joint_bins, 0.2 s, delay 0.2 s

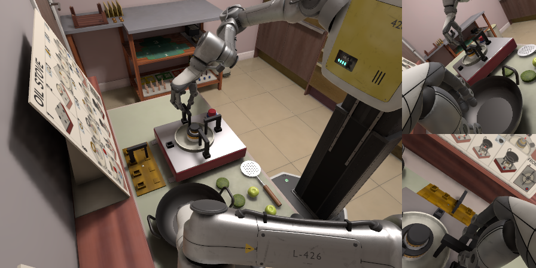R joints 17 67 -37 133 29 -69 66, 535 -311 153, 1 7 -100, 100 0 1, 7, tips 17 38 134, 26 61 135, 6 61 135, -12 46 60. L joints 69 41 -64 63 127 -74 -81, 693 135 158, -6 -19 -98, 26 94 -20, 26, tips 15 -30 134, 26 -72 136, 7 -72 135, -11 -43 71. Torso joints 792. Base. Camera 799 350 699, -32 -64 -69, -90 44 1

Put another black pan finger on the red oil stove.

127 127 127 127 126 129 128 0 128 128 128 128 128 128 128 128 128 128 128 128 128 128 128 128 128 128 128 65 128 128 128 128 128 128 128 128 128 128 128 128 128 128 128 128
